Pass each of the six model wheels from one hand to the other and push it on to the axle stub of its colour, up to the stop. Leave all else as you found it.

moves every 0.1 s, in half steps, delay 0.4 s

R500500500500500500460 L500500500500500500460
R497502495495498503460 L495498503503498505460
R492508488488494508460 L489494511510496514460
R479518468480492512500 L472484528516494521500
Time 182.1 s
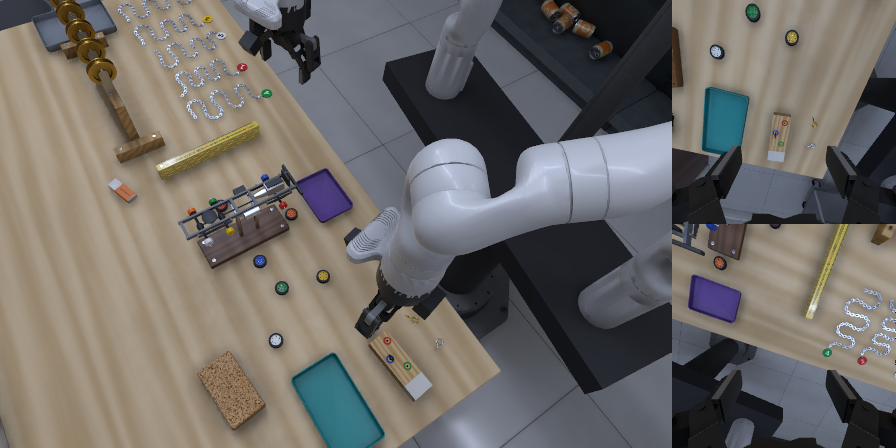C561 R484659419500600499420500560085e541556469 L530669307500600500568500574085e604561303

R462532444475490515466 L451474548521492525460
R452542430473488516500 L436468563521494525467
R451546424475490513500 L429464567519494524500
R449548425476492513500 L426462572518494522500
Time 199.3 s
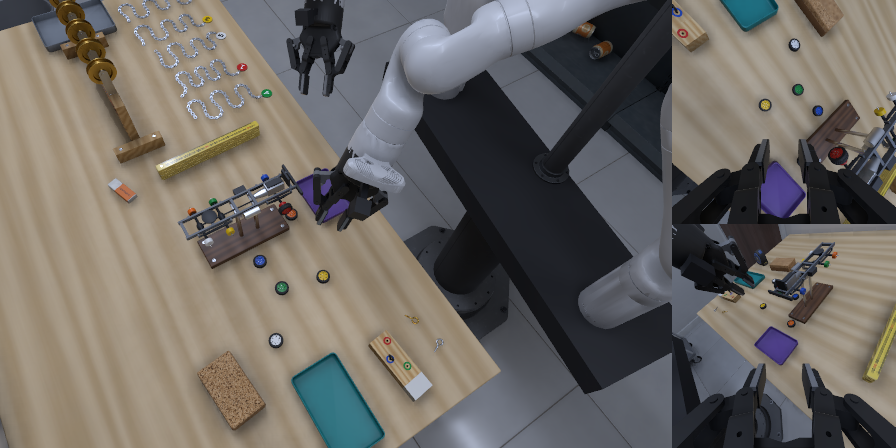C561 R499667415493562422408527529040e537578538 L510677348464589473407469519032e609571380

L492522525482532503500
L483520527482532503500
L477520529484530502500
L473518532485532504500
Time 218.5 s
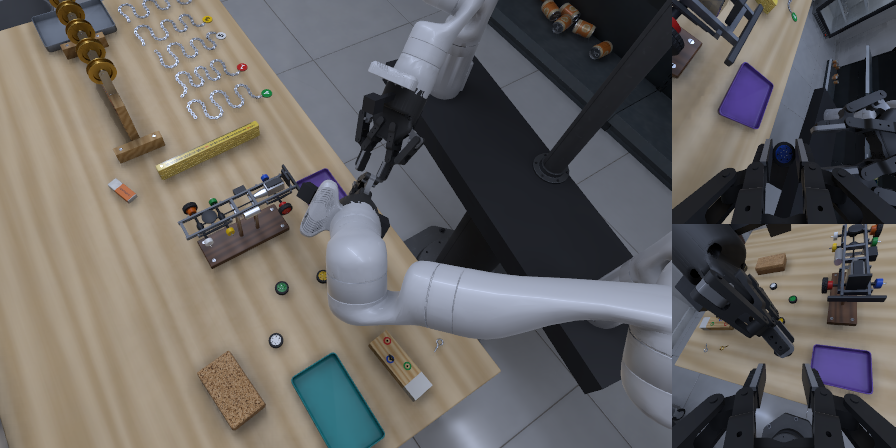C561 R526671372466570437430526567040e575549458 L518677362507564577540428556025e580596273

R486530471
R491520482
R495510491
R498502499
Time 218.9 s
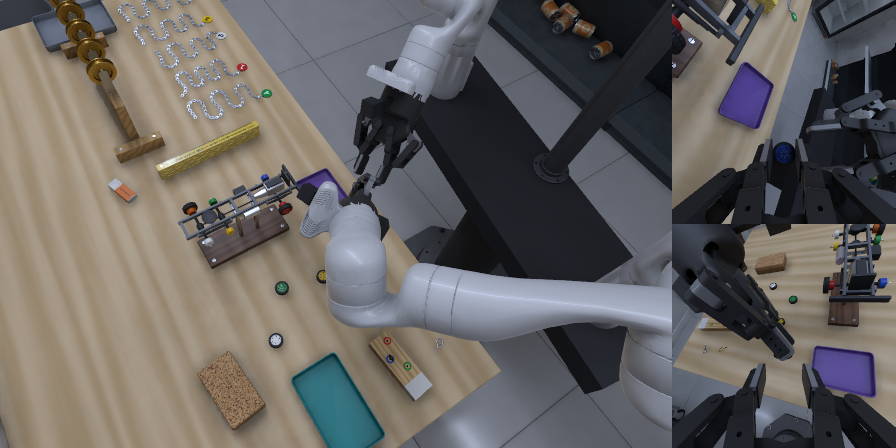C561 R524675369466570437430526567040e572551451 L518677362507564577540428556025e580597273

hold
R500500500500500500460
hold
hold
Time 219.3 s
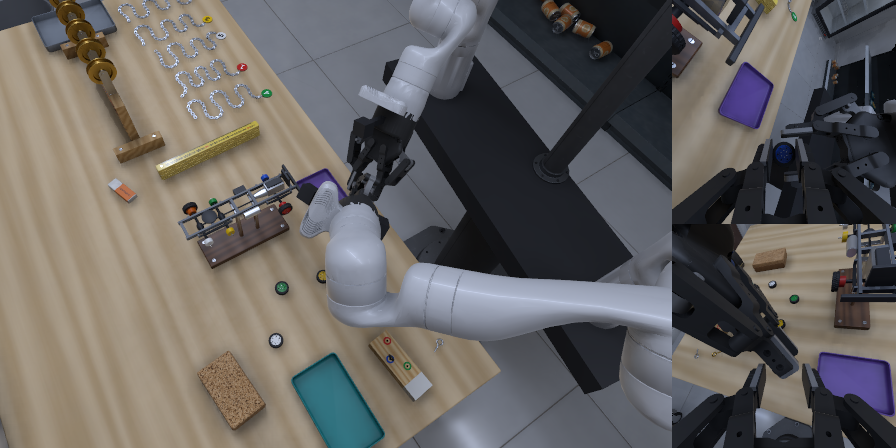C561 R522678365466570437430526567040e570553446 L518677362507564577540428556025e580597273

hold
hold
hold
hold
hold
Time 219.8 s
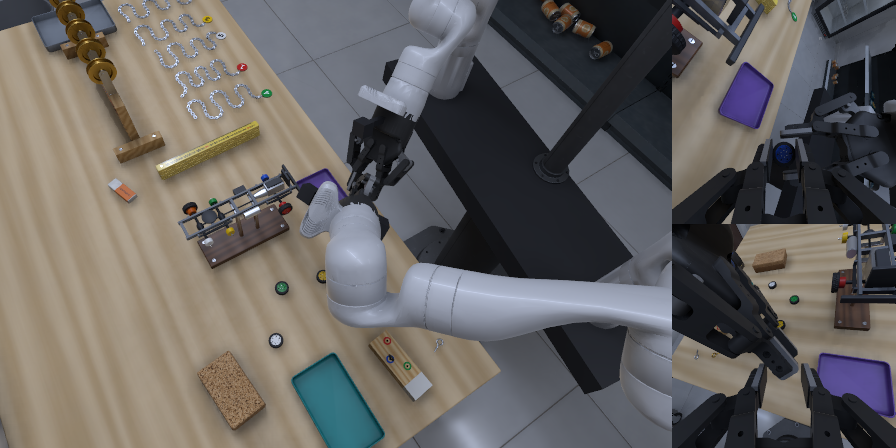C561 R522678365466570437430526567026e570553446 L518677362507564577540428556025e580597273

L500498500500500500510
hold
hold
L500500500
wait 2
L498498499
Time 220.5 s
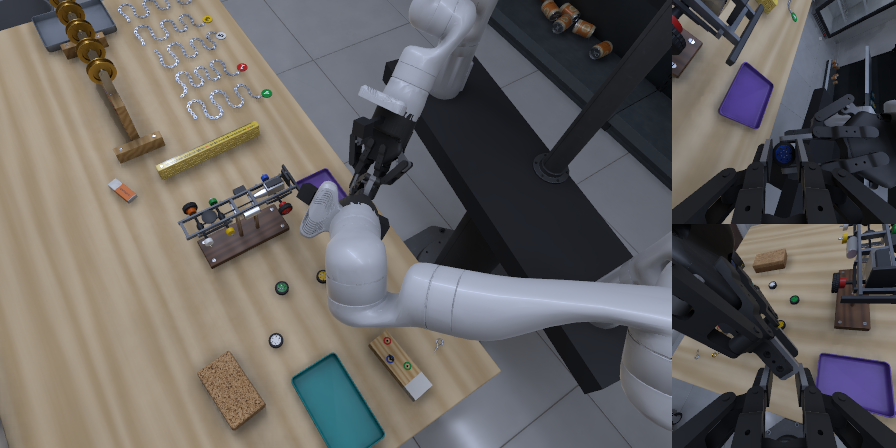C561 R522678365466570437430526567025e570553446 L518677362507564577540428556025e580596273

L492486488
R501500502499502498500 L486478477497498503505
R500500508500510494500 L479474468488490509500
R496498516499520490500 L475480467481484515500
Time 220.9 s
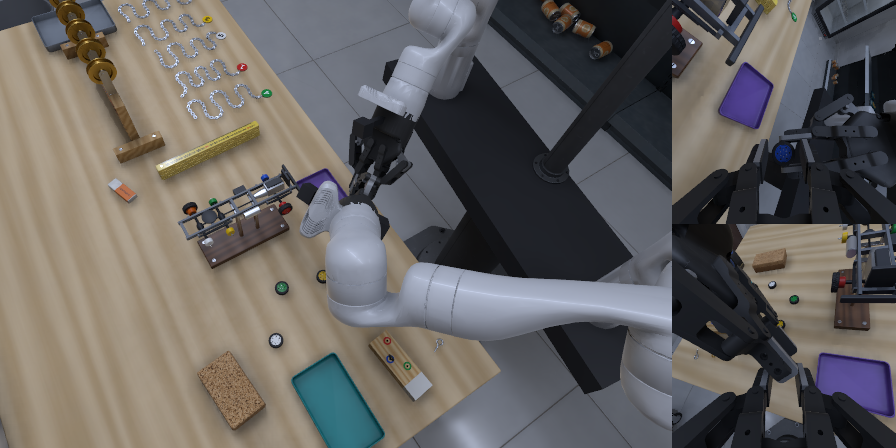C561 R522678365466570437430526567025e570553446 L518677362507564577540428556035e580596273

R487494522498528486500 L471488462478482518500e543444513
R475492531500532484500 L468500459476482519500e539452514
R466488536502532483500 L465506456476482519500e534454520
R458488538502532483500 L464514458478480518500
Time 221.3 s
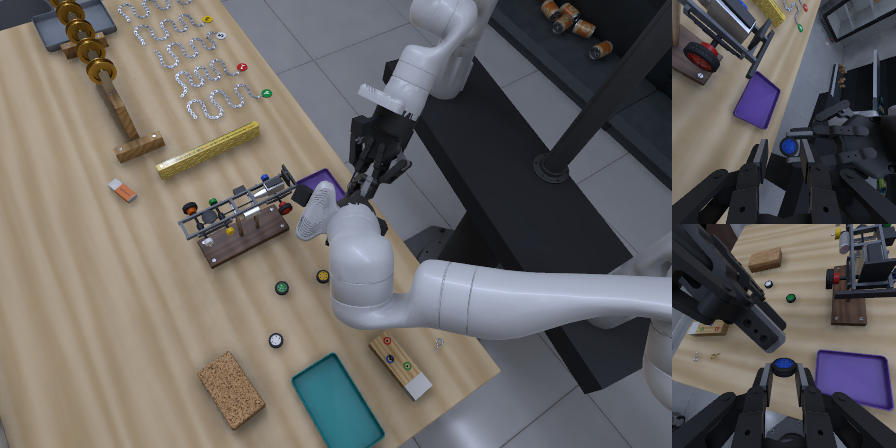C561 R522678367465572440437529572025e571552447 L514671355497570572541435565036e586589275

R452486538500532484500 L462522452478480518500
R446484539500532484500 L465528454476482519500
R443484536499532482500 L465534454476480519500
R442484530499532482500 L465540454476480519500
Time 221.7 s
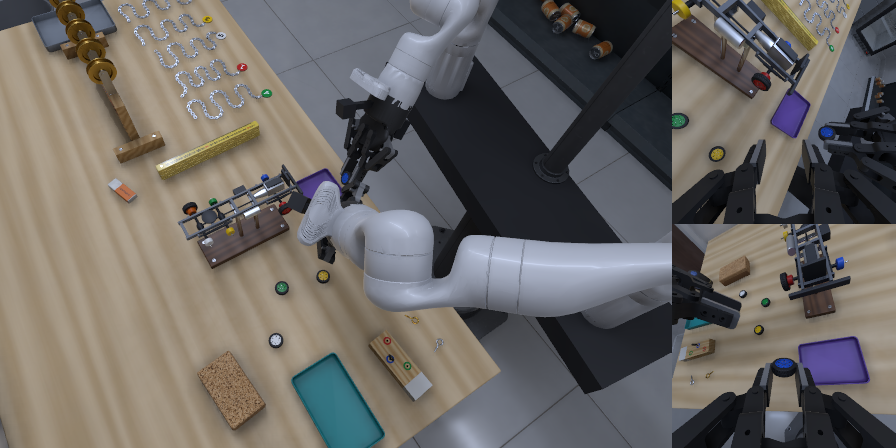C561 R515676375460576449461536585025e574551452 L506673346478579557538454580040e593579278

R441486526502532483500 L467542455476480519500
R440490522502532483500 L471544462476482519500
R442492516500532484500 L475546469476482519500
R446494508500532484500 L477542475478482518500
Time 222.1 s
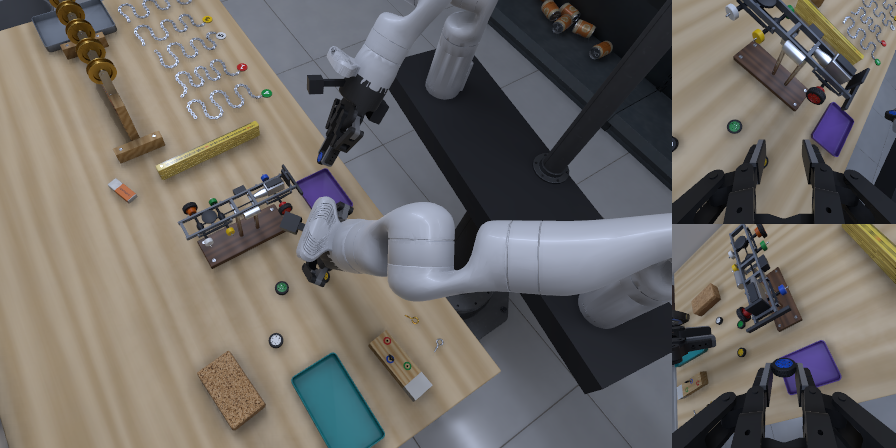C561 R503672382460581458488541591025e571550456 L498681335459583538531473591040e595574285

R451498501502532483500 L484534488481484515500
R451502497502532483500 L490522494485488512500
R458504491500532484500 L496510499
R461506486500532484500
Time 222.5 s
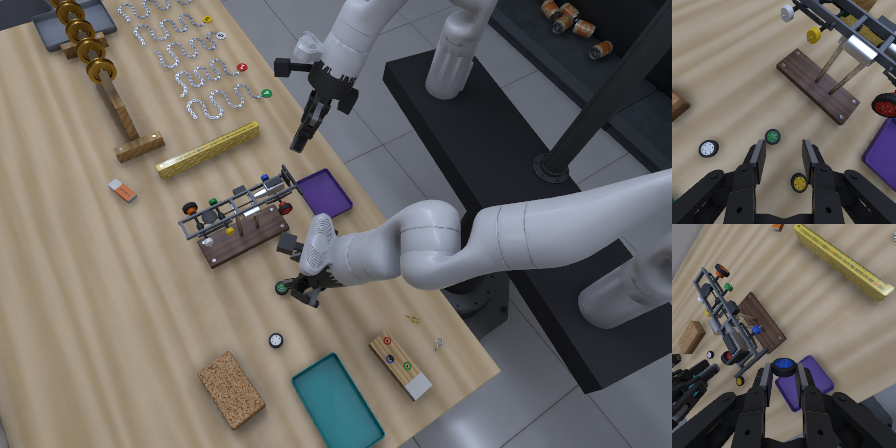C561 R491670386462586467513540591025e569551453 L492689328446582520522490597040e592571295

R468512480500532484500
R473514478500532484500e477534438
R481516474500532484500e480536439
R486518473500532484500e475536447
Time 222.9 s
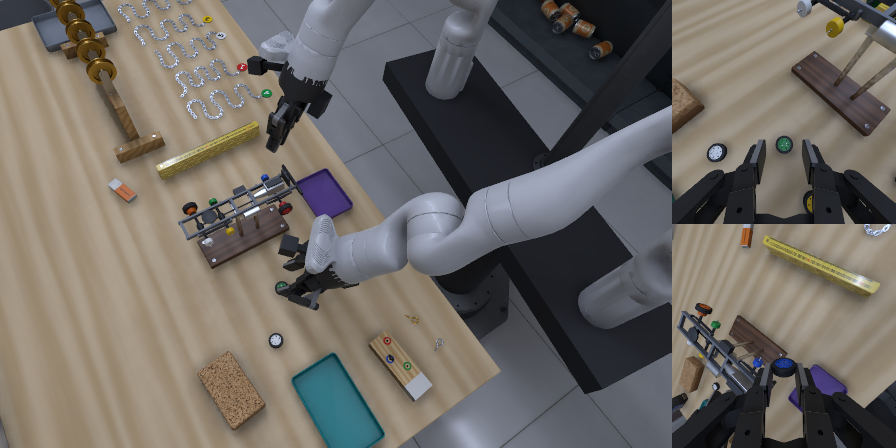C561 R480671384467592477543536583025e562556440 L490693326439579510515500599040e588570309

R491522475500532484500
R496522478500530484500
R500518484500526485500
R502512491499518490500
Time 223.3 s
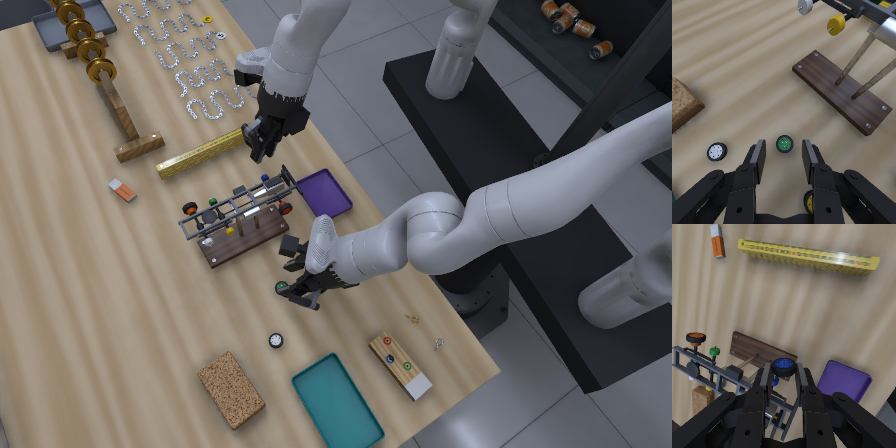C561 R476674379474595485567529568025e557564428 L490693327439579510515500599040e588569310

hold
R502502499
hold
R500500500500500500500
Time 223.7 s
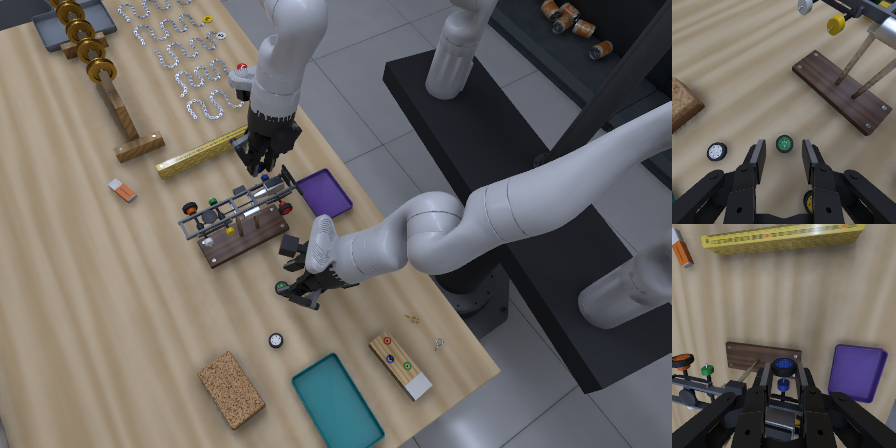C561 R475678375482598489582521553025e553570421 L490693327440579509515500599040e588569310

L498506501
R503498495 L490528503
R506500492 L485548504
R506500490 L485546504
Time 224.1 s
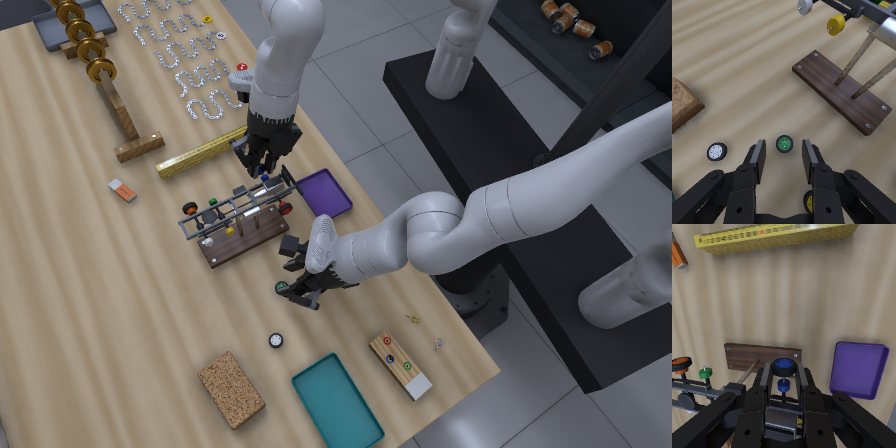C561 R475678375482598489582521553025e552570421 L490693327440579509515500599040e588569310

R504500493 L488530501500500500460
R504500493 L494514500
R506500492
R506500492
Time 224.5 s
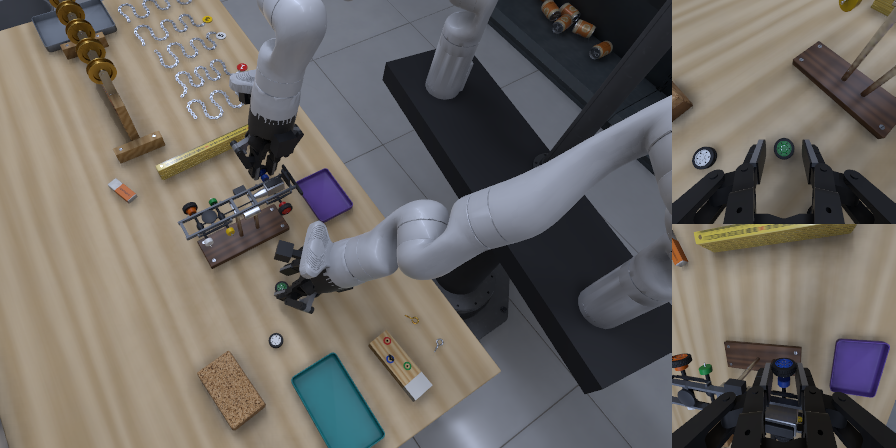C561 R476678374482598489582521553025e553570420 L488701327440579510515500599040e583573310

hold
hold
hold
hold
